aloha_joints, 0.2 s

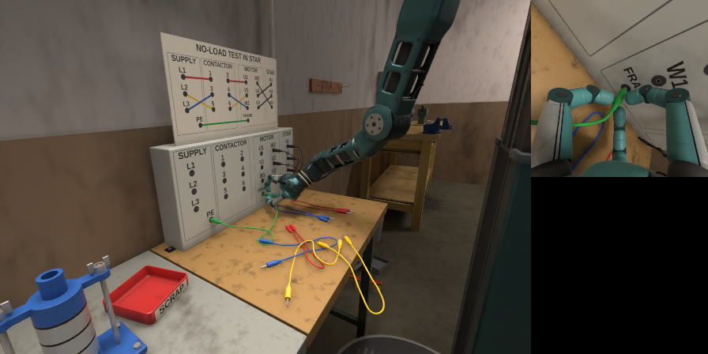R joints 25 9 56 58 -59 -13, 555 -75 55, 90 -2 -44, 20 -87 44, 19, tips 0 -18 136, 15 9 136, -16 9 136. Torso joints 787. Base. Camera 45 667 381, 55 -79 -27, -82 -57 -4
[0.436, 0.159, 0.979, 1.020, -1.033, -0.221, 0.13, 0.000, -0.018, 0.136, 0.015, 0.009, 0.136, -0.016, 0.009, 0.136, 0.787, 0.000, 0.000, 0.000]

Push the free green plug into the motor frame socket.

[0.468, 0.143, 0.907, 1.140, -0.995, -0.432, 0.07, 0.000, -0.014, 0.137, 0.011, 0.007, 0.137, -0.012, 0.007, 0.137, 0.787, 0.000, 0.000, 0.000]
